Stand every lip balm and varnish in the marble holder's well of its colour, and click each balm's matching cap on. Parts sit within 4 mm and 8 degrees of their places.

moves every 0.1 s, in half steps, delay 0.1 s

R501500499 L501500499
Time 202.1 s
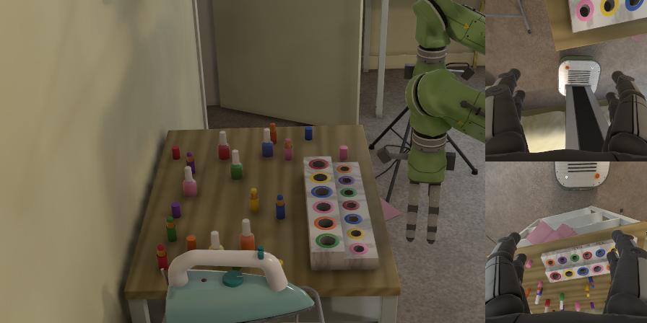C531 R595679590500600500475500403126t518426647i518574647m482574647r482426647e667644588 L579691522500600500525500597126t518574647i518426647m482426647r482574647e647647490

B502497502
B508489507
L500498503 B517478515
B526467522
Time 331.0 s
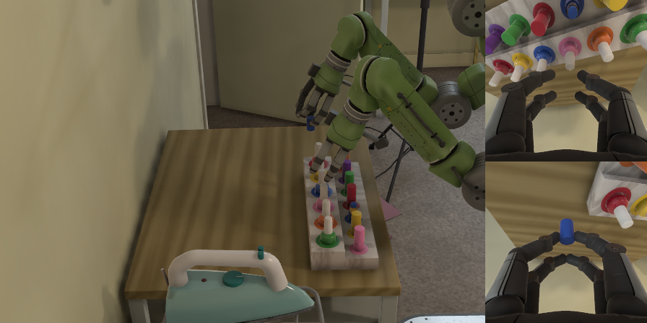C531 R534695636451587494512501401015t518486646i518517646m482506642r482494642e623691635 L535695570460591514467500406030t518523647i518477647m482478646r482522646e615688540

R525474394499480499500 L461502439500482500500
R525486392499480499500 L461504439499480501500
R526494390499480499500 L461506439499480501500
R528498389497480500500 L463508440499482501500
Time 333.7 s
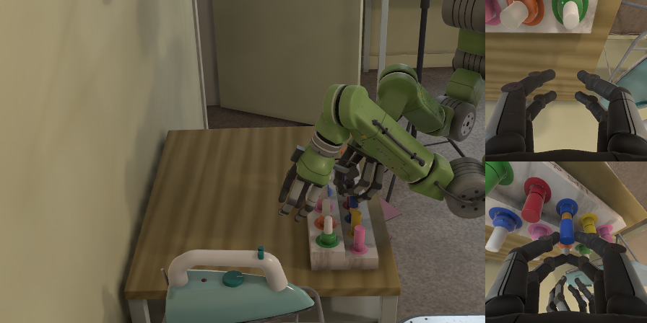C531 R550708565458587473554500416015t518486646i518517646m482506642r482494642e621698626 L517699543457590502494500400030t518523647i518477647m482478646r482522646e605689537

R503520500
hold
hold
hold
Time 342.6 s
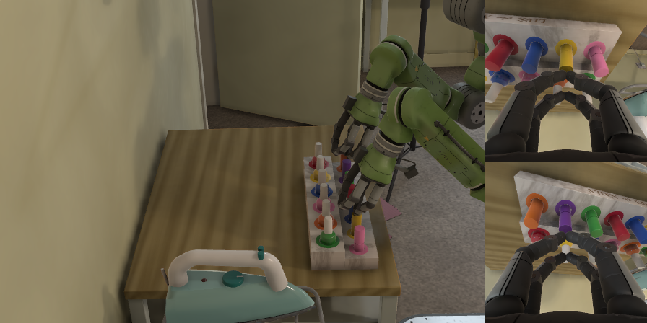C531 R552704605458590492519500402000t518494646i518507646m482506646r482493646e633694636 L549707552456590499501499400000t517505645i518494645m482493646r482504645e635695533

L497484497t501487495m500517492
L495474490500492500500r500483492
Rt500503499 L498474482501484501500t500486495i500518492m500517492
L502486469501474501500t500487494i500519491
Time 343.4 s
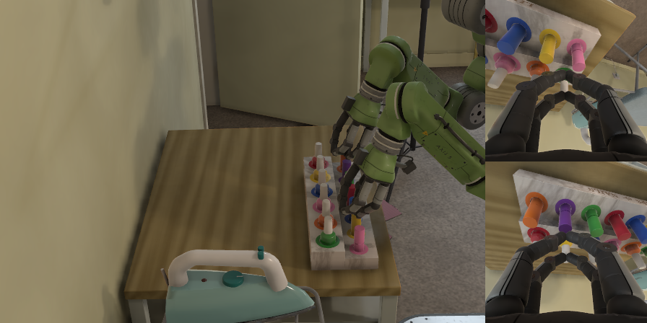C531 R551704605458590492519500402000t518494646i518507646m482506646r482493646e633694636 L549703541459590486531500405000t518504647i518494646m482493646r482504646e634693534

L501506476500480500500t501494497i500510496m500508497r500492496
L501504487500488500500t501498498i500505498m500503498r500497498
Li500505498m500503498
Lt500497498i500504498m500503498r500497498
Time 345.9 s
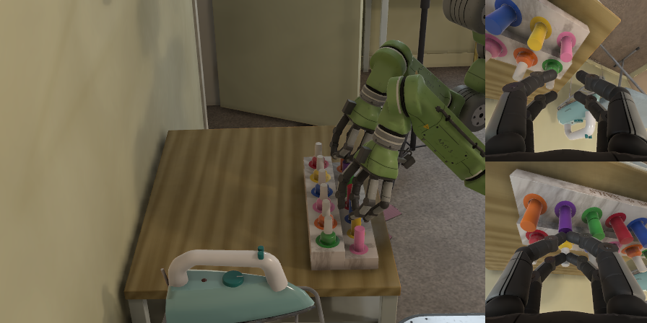C531 R552707605456590491520500402000t517495645i518507644m482506646r482494645e634696637 L549698537460590483539500408035t518525646i518474646m482474646r482526647e632690535

R499508501t501512495
R499484499
R498474487500498500500i500483493r500518492
R499474475500494503500m500482492
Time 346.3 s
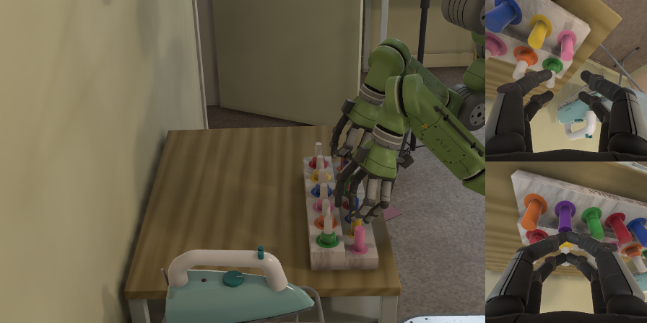C531 R551704604458591491521500402000t518495645i518506645m482505645r482494645e632695636 L548698537461590483540500408040t518528646i518472646m482472647r482528646e632690535

R503488453499490501500
R502500442500490500500i500482491m500481491r500518491
R503508448500490500500t500512495i500482492
R500508465
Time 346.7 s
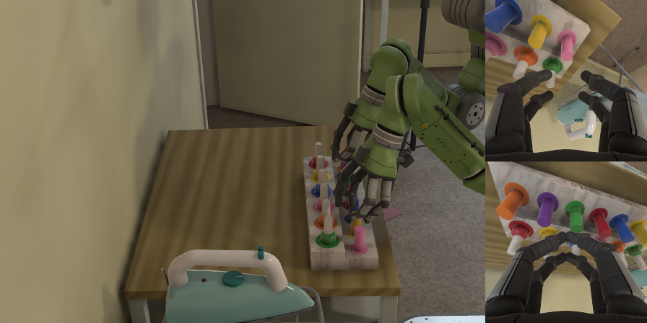C531 R551704594459590489527501404000t518495646i518506646m482505646r482494646e628694634 L548698537461590483540500408040t518528646i518472646m482472647r482528646e632690535

R499504483
R501502496500498500500t501506497i500492496m500491496r500509496
R503500500t501502498i500497498m500496498r500504498
hold
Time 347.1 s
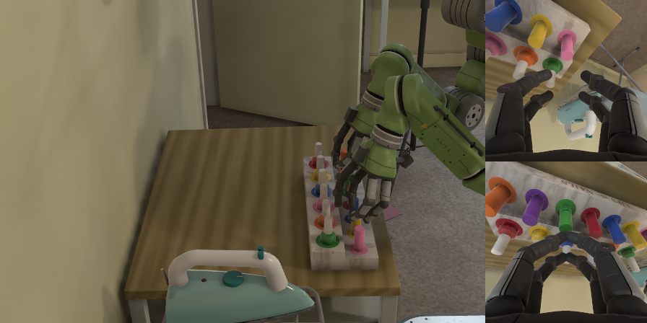C531 R551704592459590488529501404000t519494646i518506646m482506647r482494646e628695633 L548698537461590483539500408040t518528646i518472646m482472647r482528646e632690535

R500502500m500496498r500504498
R500512500t500503499
R500524500497502500500
R500532500i500497499
R503538500t500505498i500493497m500493496r500507496
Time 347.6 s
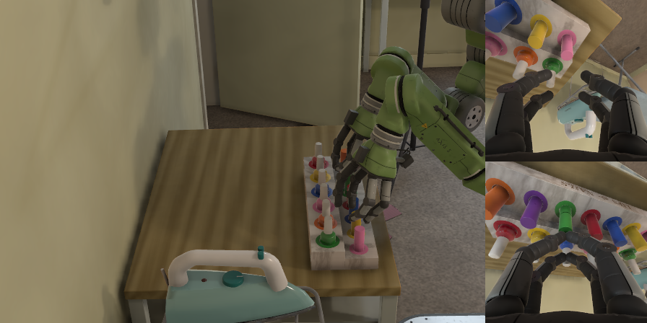C531 R551706591458590487528500404000t518494646i518507646m482506646r482493646e628696634 L548698537461590483539500408040t518528646i518472646m482472647r482528646e632690535

R503540500t500509496i500486494m500486493r500514493
R500532500t501512495i500482492m500482491r500518491e509506505
R497508500m500482491r500518491
R496484502
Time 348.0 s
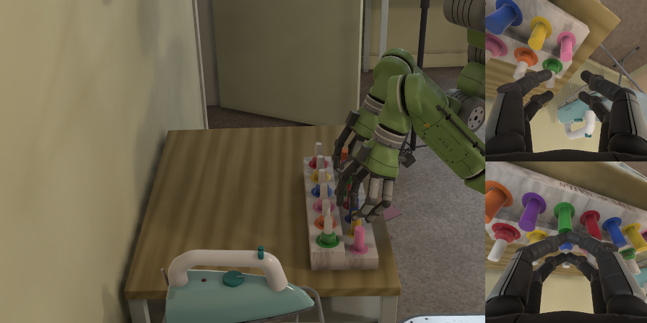C531 R551707591458590487528499404000t517496645i518506644m482505646r482494646e628696634 L549698537461590483539500408040t518528646i518472646m482472647r482528646e632690535

R499480501
Rt500512495i500482492m500482491r500519491
hold
hold
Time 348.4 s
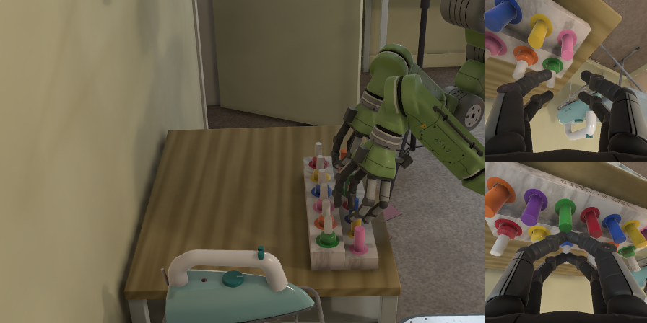C531 R551705591459590488528499404000t518496646i518506646m482505646r482495646e628695633 L548698537461590483540500408040t518528646i518472646m482472647r482528646e632690535

R493488516500502500500m500482491r500518491
R483476533503506500500t500504497i500491495m500491495r500509495
R473464555503510500500t500488499i500508499m500509499r500491499
R467460570500514500500t500481500i500521501m500522501r500478501
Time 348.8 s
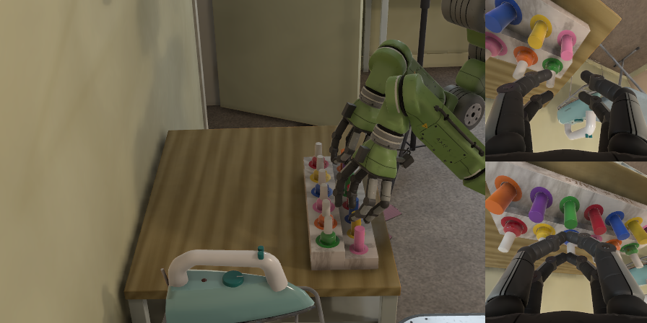C531 R549701596459590489525500403000t518494646i518506646m482506646r482494646e626692633 L548698537461590483539500408040t518528646i518472646m482472647r482528646e632690535

R462462582500516500500t500479501i500522501m500522501r500478501
R460470586500516500500
R459480588501516501500i500507500m500507500r500493500
R458490589501518501500
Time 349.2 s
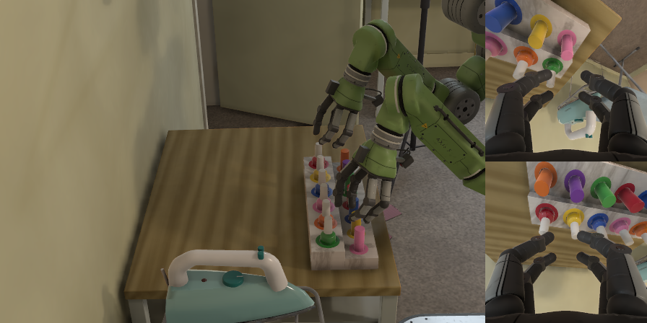C531 R541694613458591493515499401037t518473647i518527646m482527647r482473647e622688633 L548698537461590483539500408040t518528646i518472646m482472647r482528646e632690535

R456496591501518501500
R456498591500518500500
R458498589501518501500e469490512 Le500502500
R459498588501518501500
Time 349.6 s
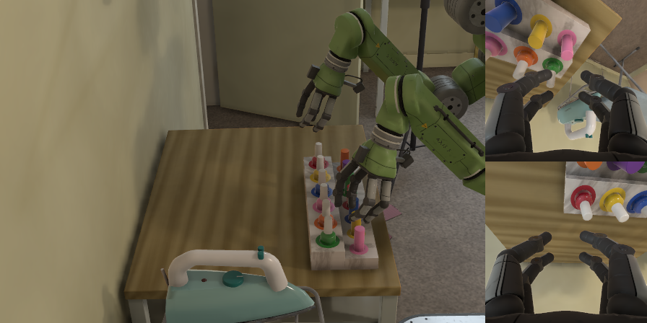C531 R531693632458591498502499400039t518472647i518528646m482528647r482472647e615687635 L548698537461590483539500408040t518528646i518472646m482472647r482528646e632690535

R463498583501516501500
R466500575501516501500 L503500500
R475500556501512501500
R483498536501508501500
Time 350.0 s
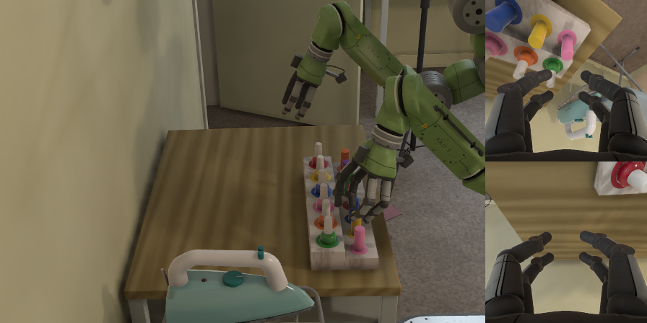C531 R523693649458590503491499400039t518472647i518528646m482528647r482472647e608685638 L548698537461590483539500408040t518528646i518472646m482472647r482528646e632690535

R492498517
hold
hold
hold
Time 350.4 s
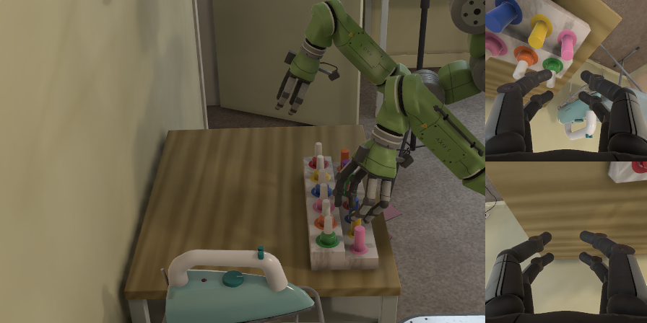C531 R521693653457590505489500401039t518472647i518528646m482528647r482472647e607685639 L548698537461590483539500408040t518528646i518472646m482472647r482528646e632690535

hold
R503498500
R503494500 L503494500
R503482500e497482500 L503482500e501480499
R503466500e499466499 L503466500e501464499
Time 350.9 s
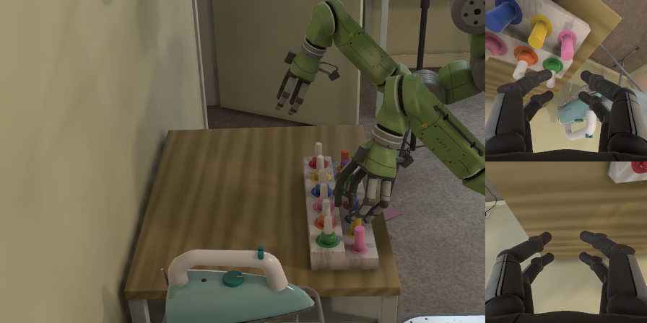C531 R521693653457590505489500401039t518472647i518528646m482528647r482472647e607684639 L548698537461590483539500408040t518528646i518472646m482472647r482528646e632688535

R503450500500500500500e500448500 L503452500e503450500
R503444500e500444500 L503446500e500446500
R501440499e497444500 L501442499e497444500
R501444499e497448500 L501442499e497446500
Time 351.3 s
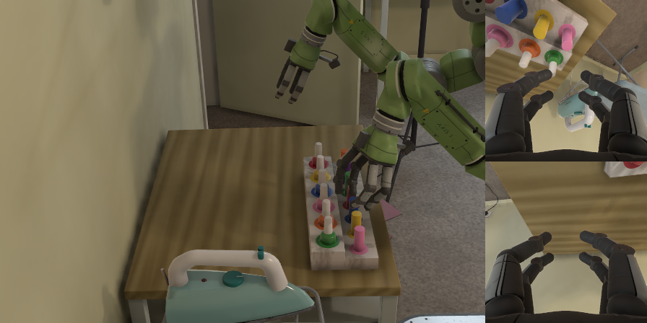C531 R522682653458590505489500401039t518472647i518528646m482528647r482472647e607673639 L548687538461590483539500408040t518528646i518472646m482472647r482528646e632677535

R501452499e500452500 L501450499e500452500
R503466500e504462498 L501464501e503462500
R503482500e503478500 Le503480500
hold
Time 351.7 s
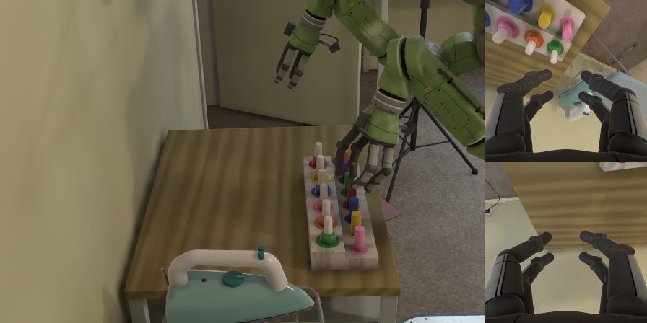C531 R521673653458590505489500401039t518472647i518528646m482528647r482472647e607665639 L548678538461590483539500408040t518528646i518472646m482472647r482528646e632669535

hold
hold
hold
hold
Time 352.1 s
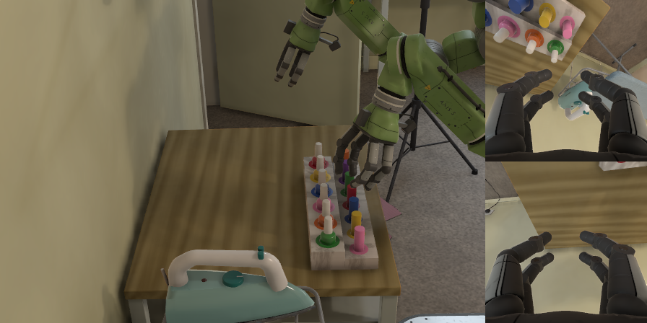C531 R521673653458590505489500401039t518472647i518528646m482528647r482472647e607665639 L548678538461590483539500408040t518528646i518472646m482472647r482528646e632669535

hold
hold
hold
hold
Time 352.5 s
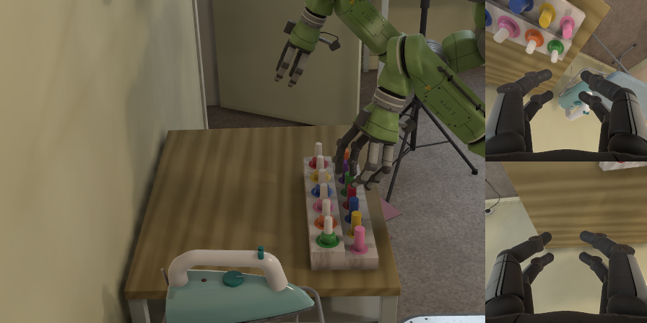C531 R521673653458590505489500401039t518472647i518528646m482528647r482472647e607665639 L548678538461590483539500408040t518528646i518472646m482472647r482528646e632669535

hold
